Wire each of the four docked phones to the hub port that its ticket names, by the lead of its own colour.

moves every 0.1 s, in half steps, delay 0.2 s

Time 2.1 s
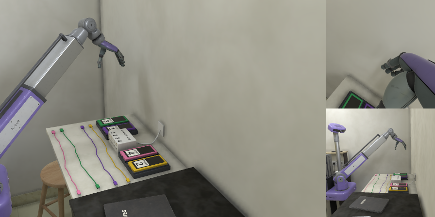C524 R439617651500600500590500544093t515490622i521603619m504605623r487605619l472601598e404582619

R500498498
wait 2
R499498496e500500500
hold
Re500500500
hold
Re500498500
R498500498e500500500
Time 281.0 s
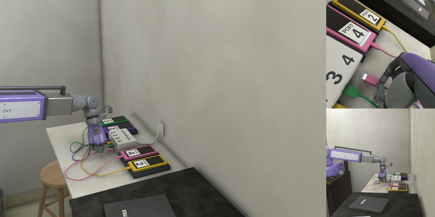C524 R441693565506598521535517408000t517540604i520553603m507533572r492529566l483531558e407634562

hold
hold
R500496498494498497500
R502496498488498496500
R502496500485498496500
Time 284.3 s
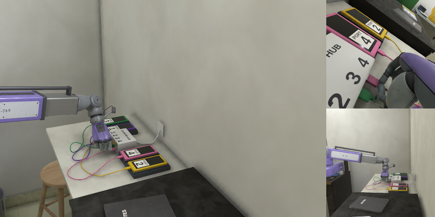C524 R445694567510599505537501407000t516540604i520552602m507533572r492529566l483531558e410638571

R508500501
hold
hold
R500500498r500500499
R496500497t500501499i500499499l500500501
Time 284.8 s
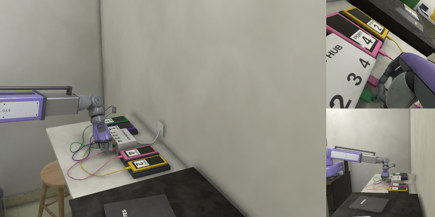C524 R446694567509599507538503407000t516540604i520552602m507533572r492529566l483531558e411638571

Rt500499500i500501500r499500500l500500499
Rt500496501i499506502m500500505r500500503l500500502
R498498498t500493500i498509502m500500507r500501506l500499506
R498498498502500500500t501494500i499508502m500501505l500500506
R497498495516500502500m500500506l500501508
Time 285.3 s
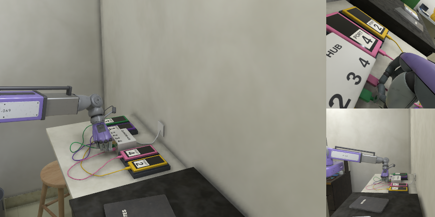C524 R446694567509599507538503407000t516539604i520554602m507533573r492529566l483531558e410638571

R497500495527500506500t501500500m500501505r499501503l500501506
R497500495526500504500m499501505r499501503l500501506
R499502496516500502500r499501503
R500504498510498500500m500501503r500501503
R500504498510500502500m500501502l500501502
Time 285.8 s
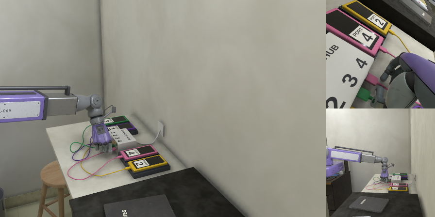C524 R445694568506598520537516409000t518534604i519562604m507534583r492531575l482531568e410635564

Rm500501502
R501498496502500500500m500502501
Rm500502501
Rm500501501
hold
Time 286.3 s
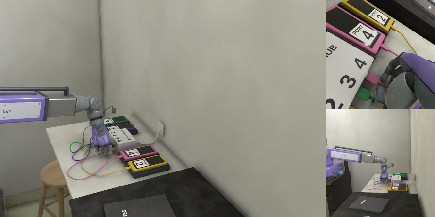C524 R445695568505596526538522410000t518535604i519562604m506535586r492532578l481532570e410635561

R500500498504500501500
R500502498508498503500
R500502498511496506500
R500502498511496506500
R500500498510498504500
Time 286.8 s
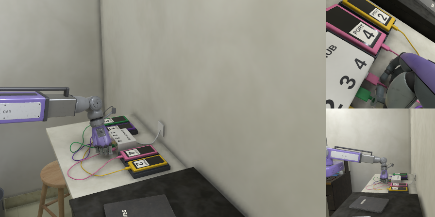C524 R445695568504596529538526411000t518535604i519562604m506536587r492532578l481532570e411635560

hold
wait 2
Rt500503500i500497499
R500500498t500505500i500495499
hold
Ri501496499
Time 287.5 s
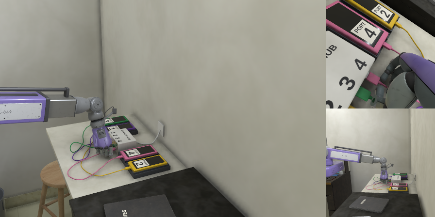C524 R445695568501594534539531413000t518535604i519561604m506536587r492532578l481532570e412635557

Ri501496499
Rt500499500i501496499
Rt500500499i500497499l501500500
Rt501504497i501495497m500499496r500499496l501499497
Rt501508496i501493495m500498496l502499496
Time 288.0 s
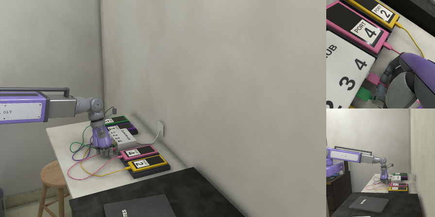C524 R445696568501594534539531413000t518539604i520556604m506536587r492532578l481532570e412635557

Rm500498496r500499496
Ri501493496m500498496r500499496l502500496
Rm500498496r500499496l502500496
Rt501507496m500499496r500499496
Ri502493495m500499496r500499496l501499496
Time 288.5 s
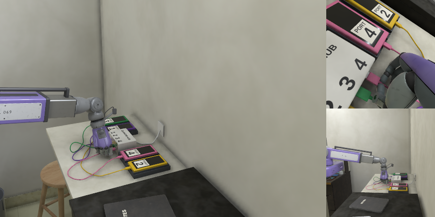C524 R445696568501594534539531413000t518539603i519554603m507534582r492531574l483531566e412635557

Rt501508496i502492495m500499496r500499496l500499496
Rm500499496r500499496
Rm500499496r500499496l500500498
Rm500499496r500500496l501501498
hold
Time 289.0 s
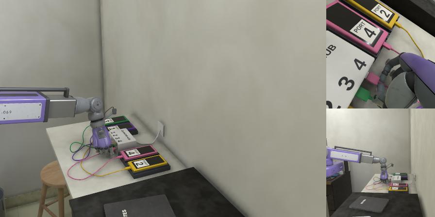C524 R445696568501594534539531413000t518540603i522554603m507532576r492529568l483530559e412635557

Rm500500497r500500497
R502496500498500502500
R502496500495500503500
R504494501495500503500
R506494503495500503500
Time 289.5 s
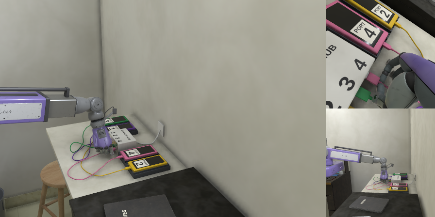C524 R445695568501594533538530413000t518540604i521554603m507532571r492529565l484531557e412635558

R508496503496500501500
R507498505
R509500506
R511500506
R511500506
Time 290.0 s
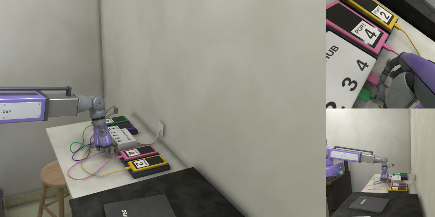C524 R445695568500595530537528412000t517540603i521554603m507532571r492529565l483531557e414634560

R509498506
R511498506
hold
R511498508
hold
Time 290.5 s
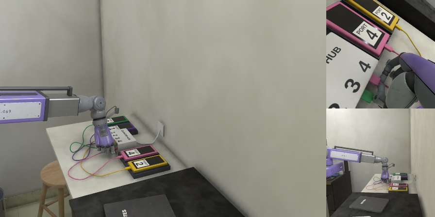C524 R446695569500595530537528412000t517540603i521554603m507532571r492529565l483531557e415635560

hold
R504500503t502506496i500493495m500501501l500500501
R498500500t501501498i499498497m500502507r499500503l500500502
R496498499t500495500i498504500m500502509r499502510l500500508
R498498500t500493502i498507502m500502512r499502509l499501513
Rt500493502i498508502m500503510
R498496498t500496501m500503507r500501503
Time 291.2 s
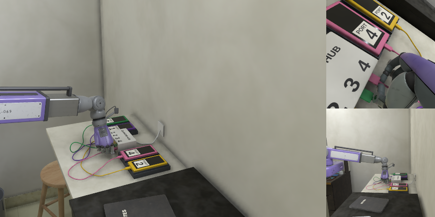C524 R446695569500595530537528412000t517539603i520556603m507533576r492529568l483531559e414634560

R497482495i499502500r500501503
R493466495
R487450492i500499500
R480440489498498502500t500498499i500501500
R466432483493496503500t500495500i499505501
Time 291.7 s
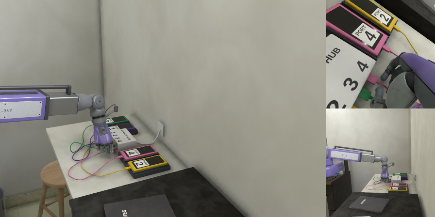C524 R445692568499595530538528412002t517533604i518563605m507536586r491531578l482532570e413632560

R453430478491496505500t500492500i499509501
R443428475489494504500t499490502i498511500
R442428473489494504500t499492502l500501501
R442432473489494504500t499495501
R445436475489494504500i500502500
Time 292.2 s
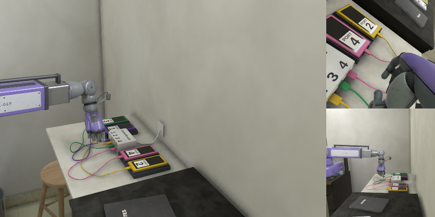C524 R436675564496597525540524411013t517525604i517571605m507537586r491531578l482532570e405618557

R456450481489494502500
R472464485493496503500l501500500
R485482492
hold
hold
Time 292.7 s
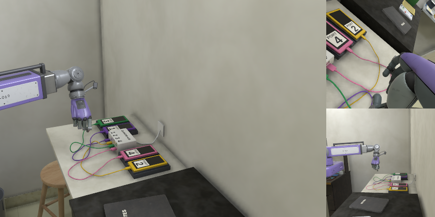C524 R424661559493598516544518412021t516520605i517576605m507537586r491532578l481532571e394607555

hold
R506512513499502496500t500503499i500497500
R511528530497502493500t501506498i501493500
R520548554496504489500t501509499i501490500
R526562569494508485500t501511499i501489499
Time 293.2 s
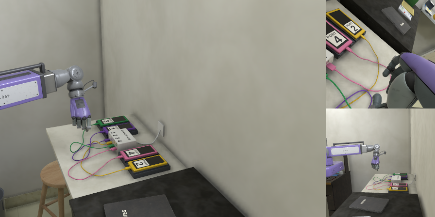C524 R423661559493599516543517412020t516521605i517575605m507537586r491532578l482532570e394607556

R528570577495508483500t500506500i500498500
R528570579495508483500t500500499i500499499m500499499r500499498l501500499
R527570575495508483500t500494500i500499500m500500501r500499500l500500501
R526568569494508485500t500497500i500495500l500500501
R523562548497506491500t500503500
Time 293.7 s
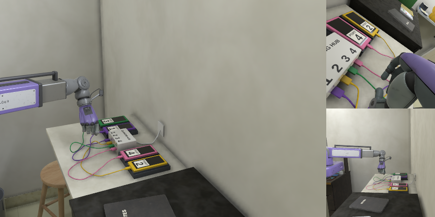C524 R431679578508599510539506408005t517530604i518566605m507536586r492531578l482532570e397622575

R518554527499504496500t500504500i500497500
R511542510t500505500r500500499
R506530501t500504500
R502514498t500501499i500497498m500500499l501500499
R500504498t500499500i500500499m499500500l501501500
